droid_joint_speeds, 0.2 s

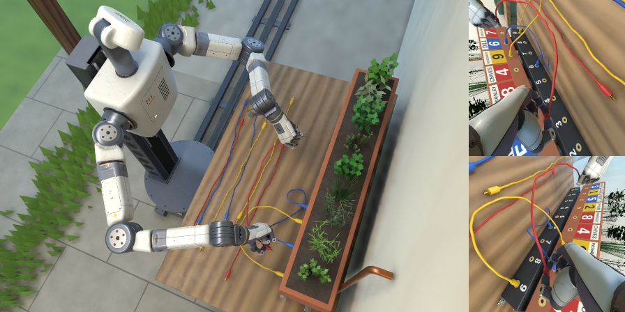R joints 65 55 -59 86 79 -55 -72, 684 -329 151, 61 -29 -74, 19 96 -22, 3, tips 18 33 106, 18 58 108, 6 45 63, -10 43 56, -22 42 51. L joints 57 31 -59 104 30 -75 -27, 639 118 133, 60 46 -65, -40 88 25, 3, tips 18 -33 106, 19 -58 108, 6 -45 63, -10 -43 56, -22 -42 51. Torso joints 661. Base. Camera 799 -553 1422, -26 35 -90, 91 40 -10

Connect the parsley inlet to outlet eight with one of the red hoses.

[-0.60, 0.01, 0.25, -0.33, 0.81, 0.64, -1.22, 0.99, 0.000, 0.000, 0.000, 0.000, 0.000, 0.000, 0.000, 0.000, 0.000, 0.000, 0.000, 0.000, 0.000, 0.000, 0.000, 0.06, -0.30, -0.01, -0.34, 0.27, 0.62, -0.38, 1.00, -0.002, -0.009, -0.004, 0.003, 0.005, -0.005, 0.000, 0.000, 0.000, 0.000, 0.000, 0.000, 0.000, 0.000, 0.000, 0.000, 0.000, 0.000, 0.00]
